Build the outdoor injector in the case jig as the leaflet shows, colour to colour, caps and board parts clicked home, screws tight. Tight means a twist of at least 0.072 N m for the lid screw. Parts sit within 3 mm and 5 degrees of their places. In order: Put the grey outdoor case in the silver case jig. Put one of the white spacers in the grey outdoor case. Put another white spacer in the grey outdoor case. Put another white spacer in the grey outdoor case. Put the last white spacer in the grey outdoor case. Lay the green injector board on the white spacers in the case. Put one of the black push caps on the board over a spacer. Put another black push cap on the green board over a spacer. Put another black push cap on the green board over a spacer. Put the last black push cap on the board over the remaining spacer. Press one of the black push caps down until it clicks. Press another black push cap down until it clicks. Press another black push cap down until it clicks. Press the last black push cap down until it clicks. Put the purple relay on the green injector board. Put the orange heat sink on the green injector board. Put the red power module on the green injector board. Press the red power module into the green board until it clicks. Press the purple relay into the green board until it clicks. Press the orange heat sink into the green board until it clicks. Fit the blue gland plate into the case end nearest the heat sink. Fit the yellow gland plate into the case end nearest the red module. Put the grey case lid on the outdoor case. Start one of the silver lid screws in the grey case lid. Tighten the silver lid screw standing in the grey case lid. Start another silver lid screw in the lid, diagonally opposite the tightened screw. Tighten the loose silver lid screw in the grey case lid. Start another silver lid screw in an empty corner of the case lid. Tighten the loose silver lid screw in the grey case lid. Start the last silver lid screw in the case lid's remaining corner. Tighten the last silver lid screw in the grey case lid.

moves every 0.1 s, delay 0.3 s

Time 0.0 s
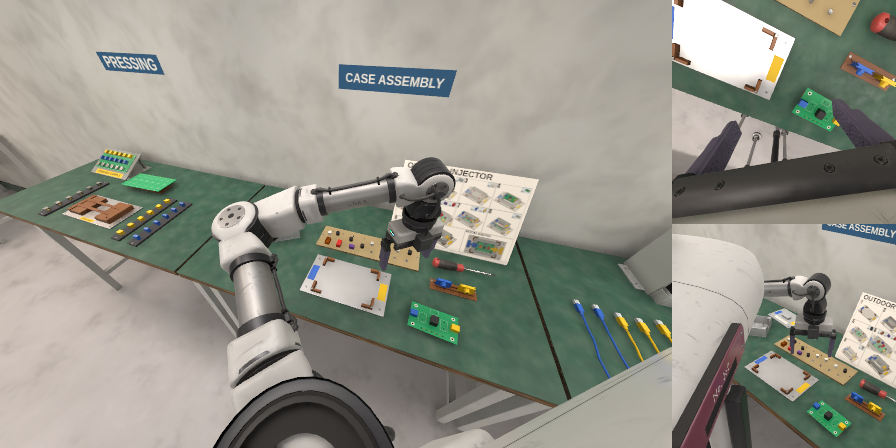C542 R545617342499600500595501531110e457579331 E482543

hold
B501501497
B503504487
B506509474
B509514461
B513518450
B515521440
B517523432
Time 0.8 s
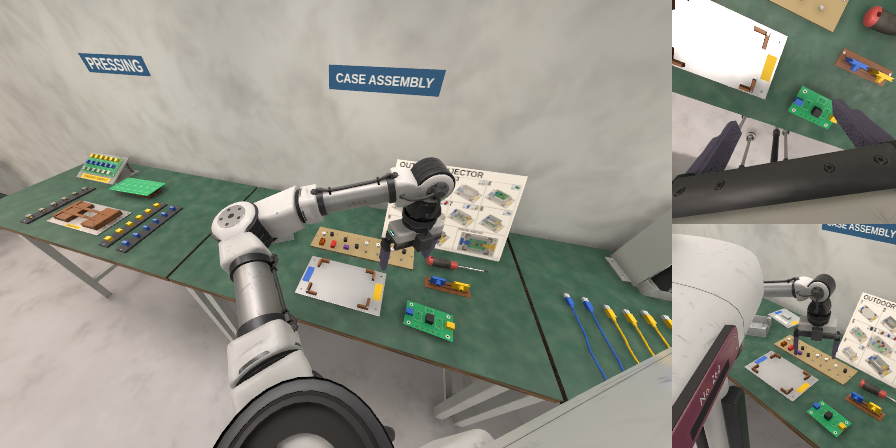C542 R545617342499600500595501531110e456579330 E482543

B519524426
B520525423
B520526422
B519526424
B518524428
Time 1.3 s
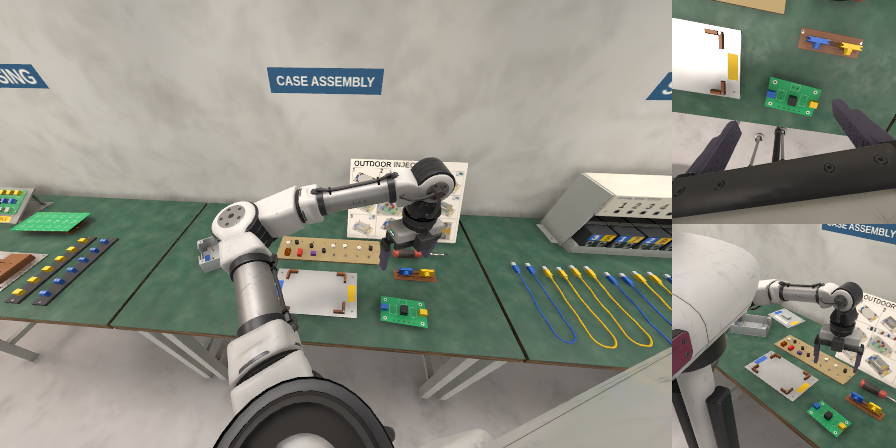C542 R545617341499600499595501531110e455579329 E482543

B517522434
B515519443
B512516453
B508512465
B505508477
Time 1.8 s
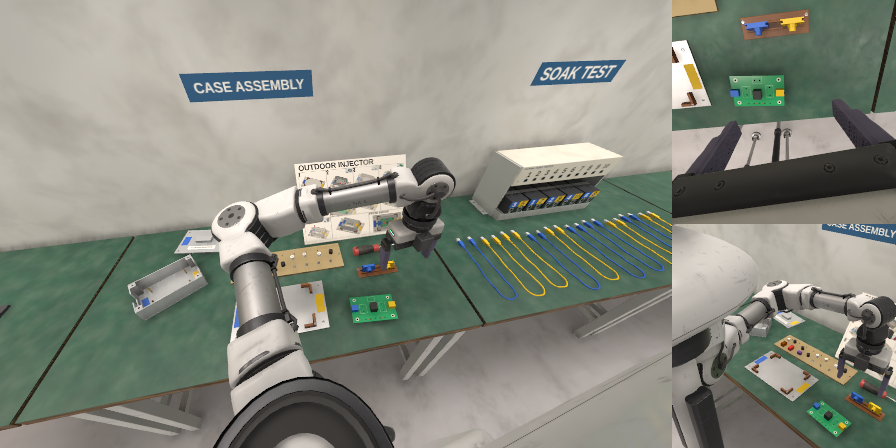C542 R545617341499600499595501531110e456579330 E482543

hold
hold
hold
hold
hold
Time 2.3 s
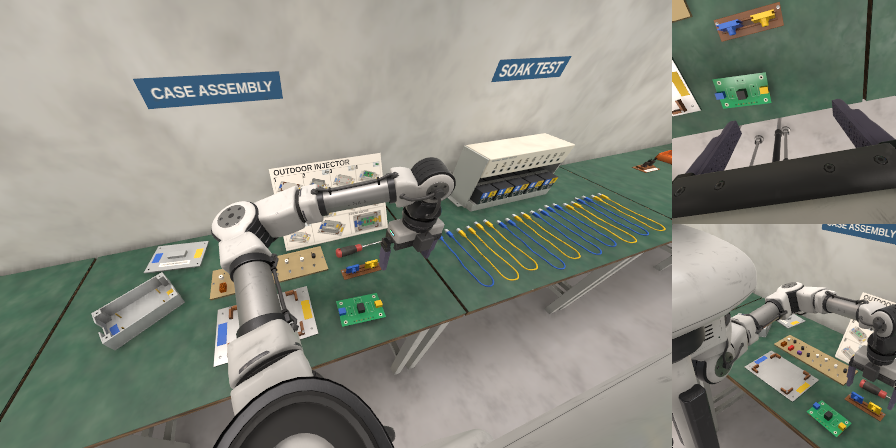C542 R544617342499600500595501531110e457579332 E482543

E502501
E518512
E544530
E567546
E571549
E553536
hold
